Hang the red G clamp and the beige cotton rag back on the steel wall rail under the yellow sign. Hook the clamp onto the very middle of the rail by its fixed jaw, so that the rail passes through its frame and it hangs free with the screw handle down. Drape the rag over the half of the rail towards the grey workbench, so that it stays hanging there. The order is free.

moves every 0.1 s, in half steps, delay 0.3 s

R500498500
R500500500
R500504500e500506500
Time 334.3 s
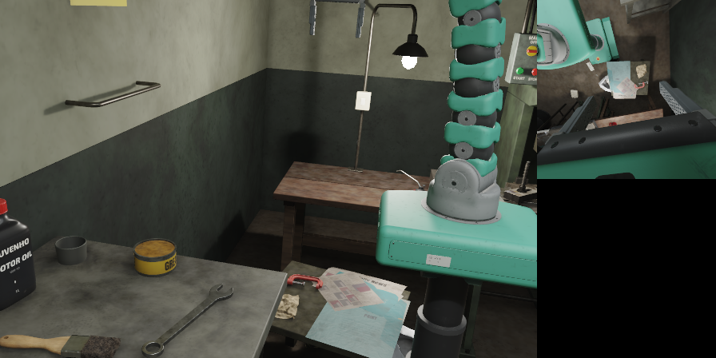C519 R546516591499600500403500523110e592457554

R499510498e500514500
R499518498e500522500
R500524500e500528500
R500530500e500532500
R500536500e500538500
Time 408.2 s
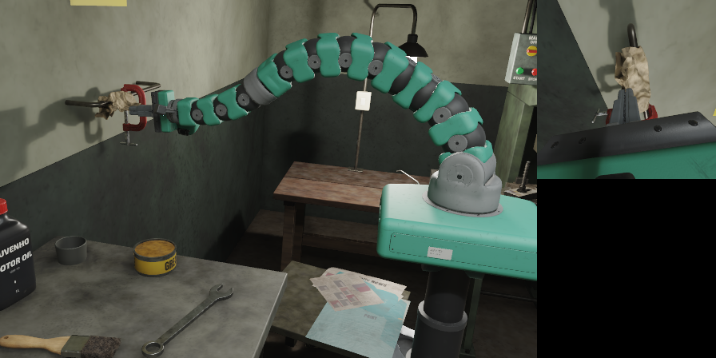C519 R407574600406509532492400503001e515534562

hold
hold
R500496500500500500539
hold
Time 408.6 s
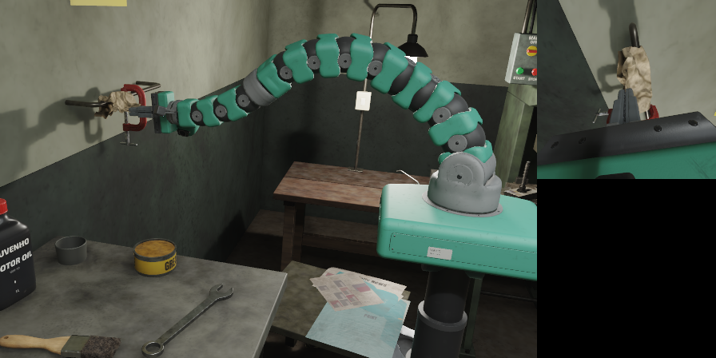C519 R407574600405509532492400503001e515534562

hold
hold
hold
hold
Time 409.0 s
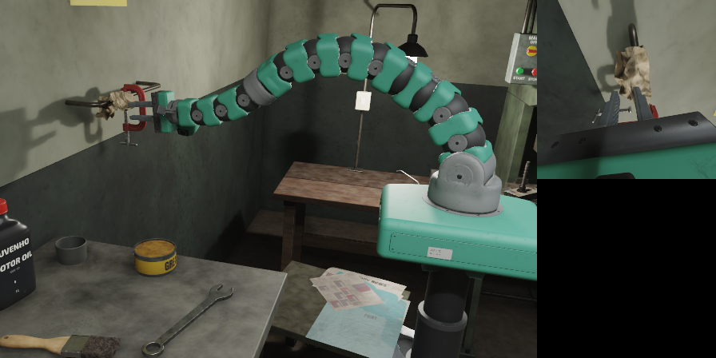C519 R407574600405509532492400503039e515534562

hold
hold
hold
hold
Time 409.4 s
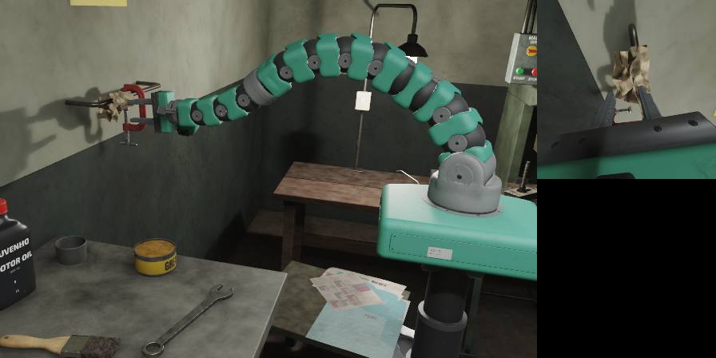C519 R407574600405509532492400503040e515534562

hold
hold
hold
hold
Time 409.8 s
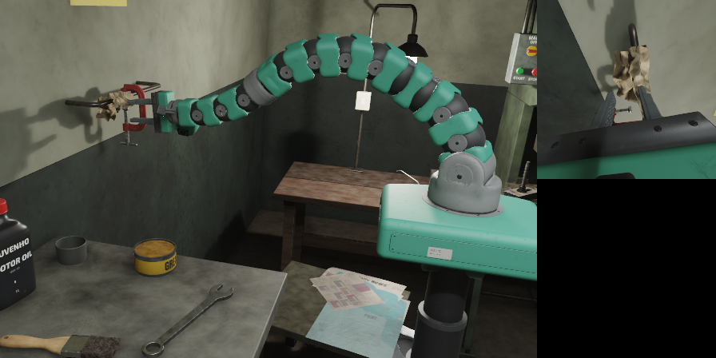C519 R407574600405509532492400503040e515534562

hold
R496498499
R492498500500500500460
hold
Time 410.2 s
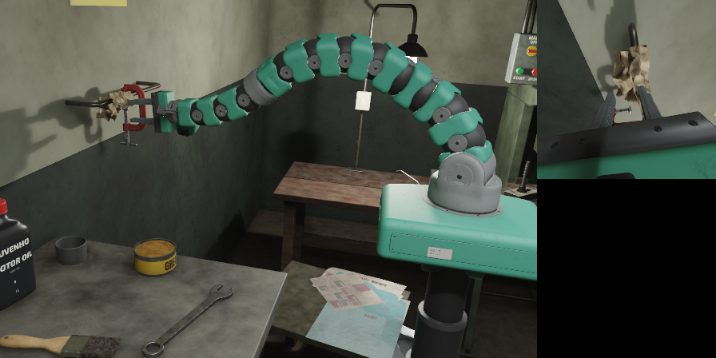C519 R407574600405509532492400503040e515534562

hold
hold
hold
hold
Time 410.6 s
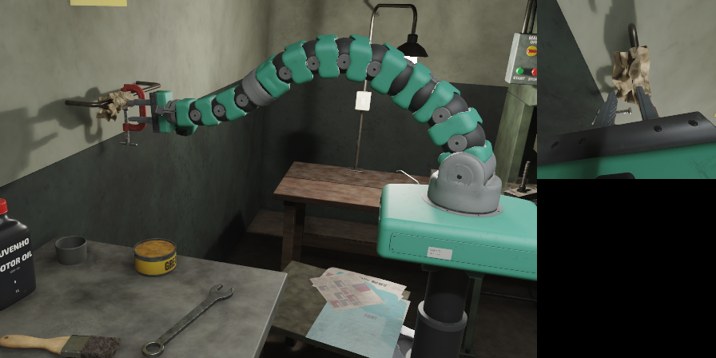C519 R406574600405509532492400503019e514535562

hold
hold
hold
R504502499
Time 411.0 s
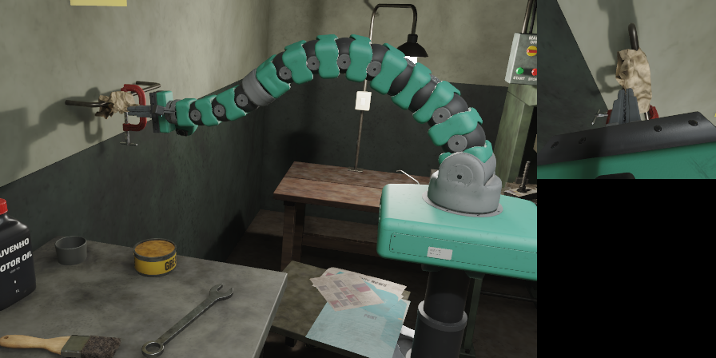C519 R406574600405509532492400503002e514534562

R508506500
R510506499
R508504498
R506502498
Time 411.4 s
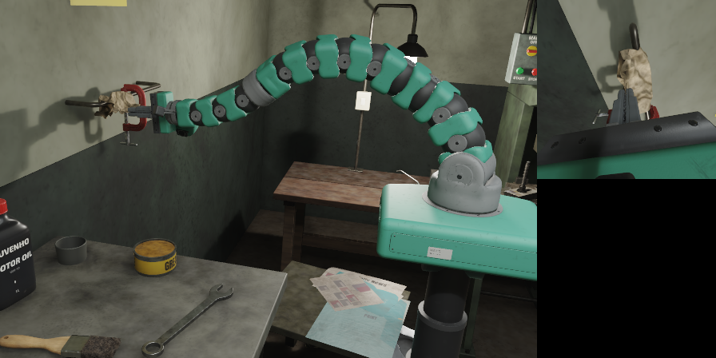C519 R406575600405509531492400503002e515535562

hold
hold
hold
hold
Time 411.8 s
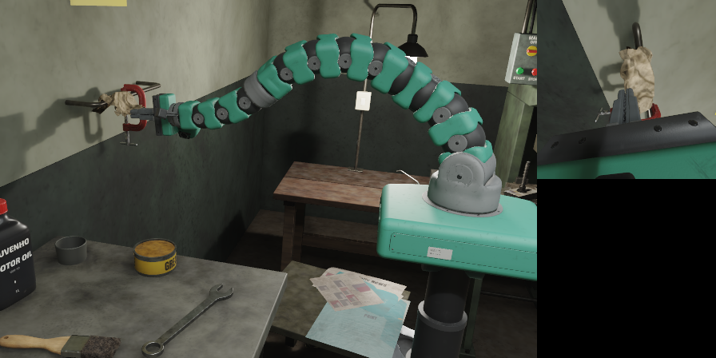C519 R408576600405508531492400503002e515535562

hold
hold
R500498500500500500539
hold
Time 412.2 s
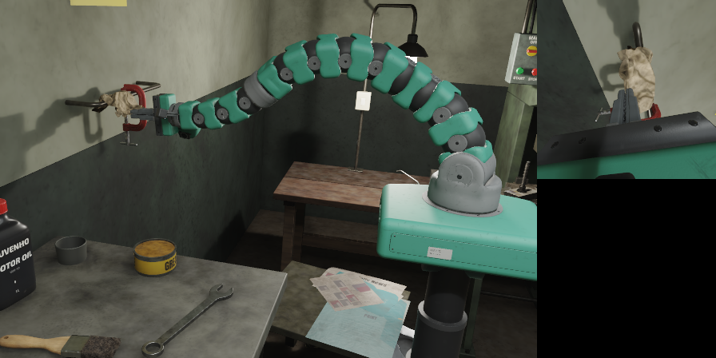C519 R408576600405509532492400503002e515535562

hold
hold
hold
hold
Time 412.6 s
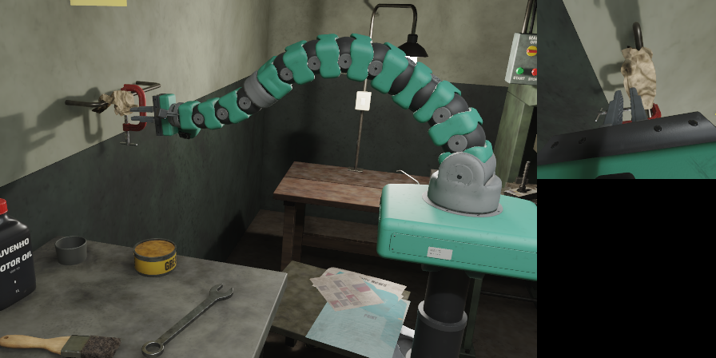C519 R408576600405509532492400503029e515535562

hold
hold
hold
hold
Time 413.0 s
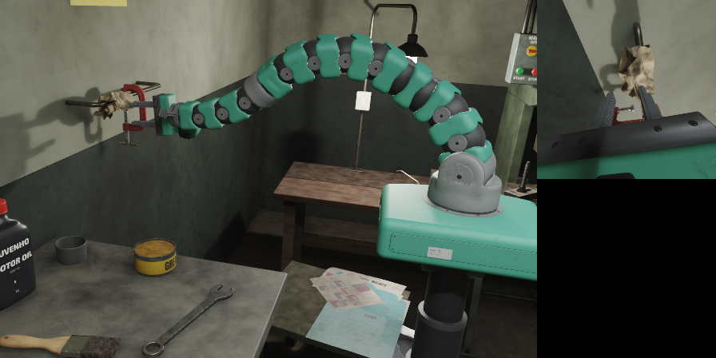C519 R408576600405509532492400503041e515535562

hold
hold
hold
hold
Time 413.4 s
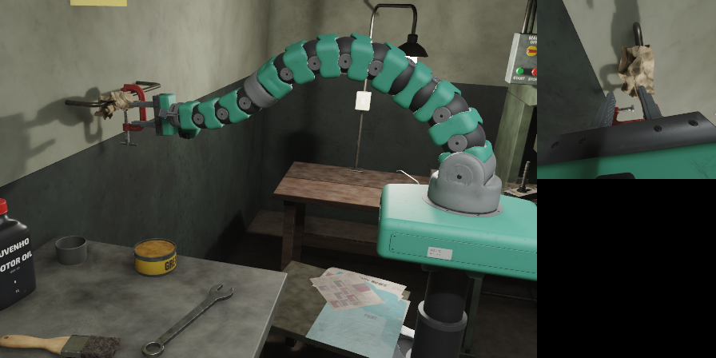C519 R408576600405509532492400503041e515535562

hold
R500494500
R498492501
R497492499
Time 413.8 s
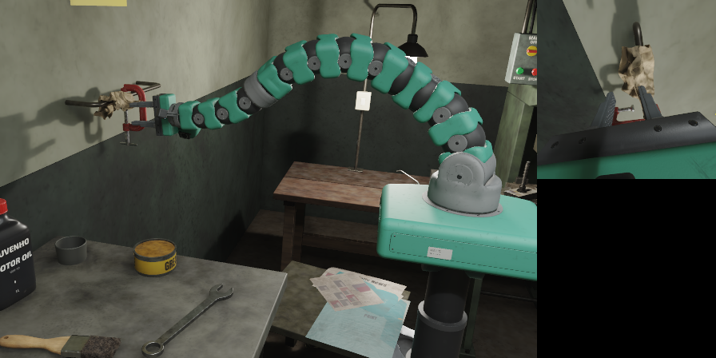C519 R408576600405509532492400503041e515535562

R497492499
R498490501
R498490501
R498492501
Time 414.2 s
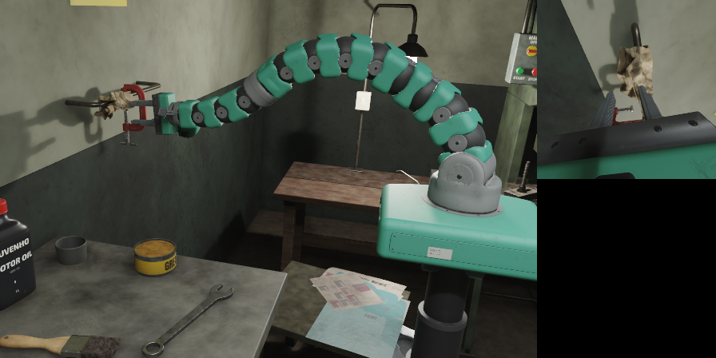C519 R407575600405509532492400503041e515534562

hold
R500498500
hold
R504498499
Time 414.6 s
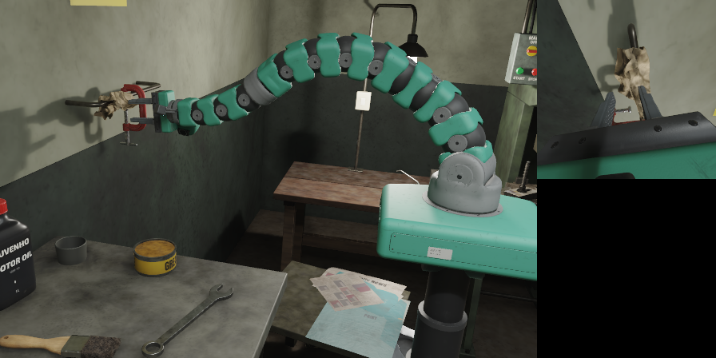C519 R407574600405509532492400503041e515534562

R518498497
R533498492
R543500489
R544500488
R554498485
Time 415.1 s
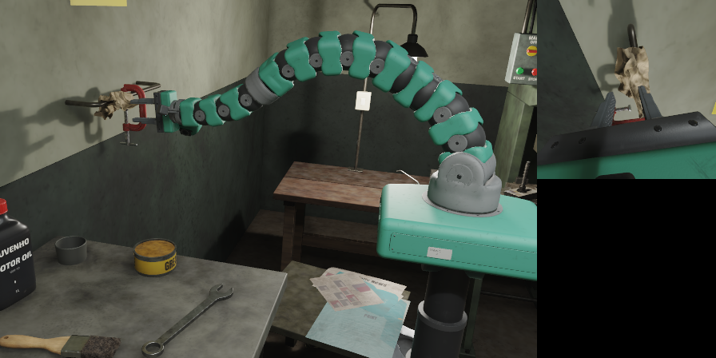C519 R410573599405508531492400503041e516533561

R565498482
R568502483
R558496486e525484461
R535502491
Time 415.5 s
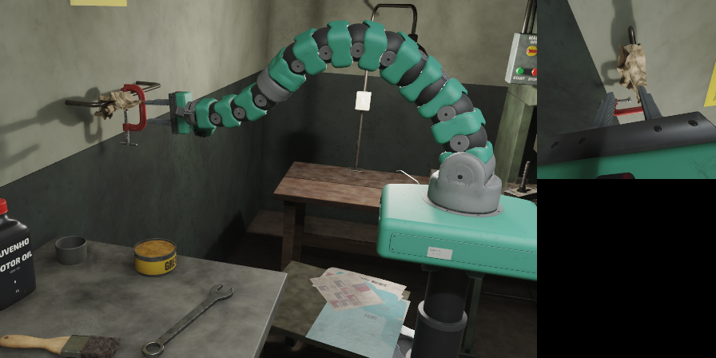C519 R421574596405508531492400503041e521528555

hold
hold
hold
hold
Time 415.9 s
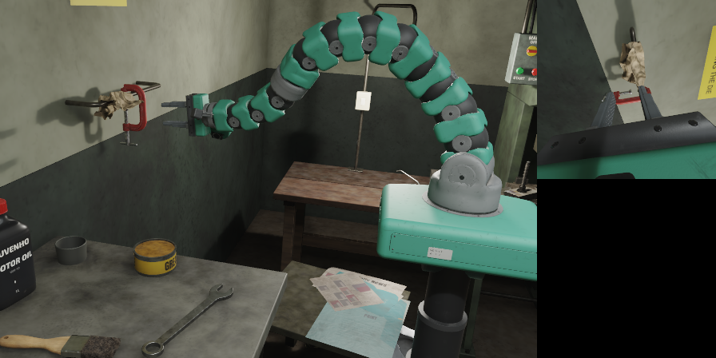C519 R431574594405508531492400503041e526525548

hold
hold
hold
hold
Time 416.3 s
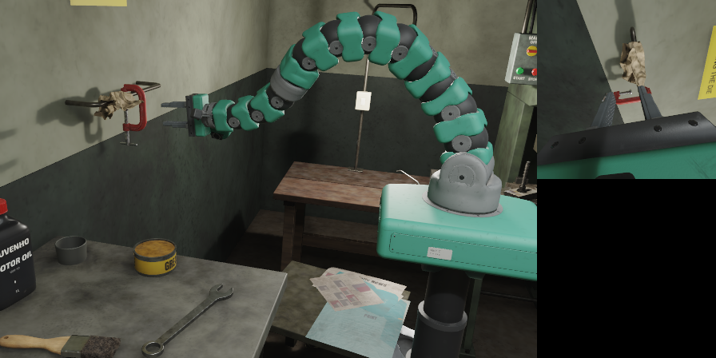C519 R431574594405508532492400503041e526525548

hold
hold
hold
hold
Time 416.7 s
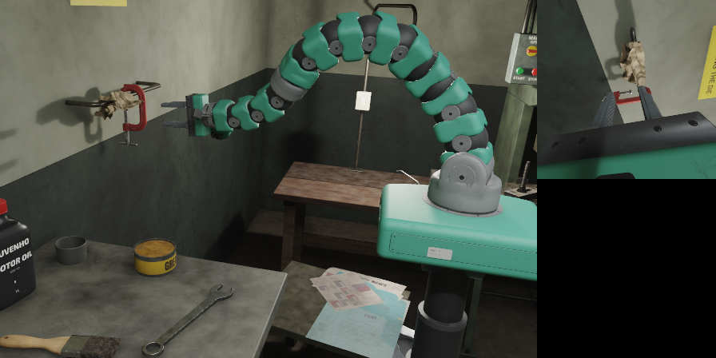C519 R431574594405508532492400503041e526525548

hold
hold
hold
hold
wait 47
done
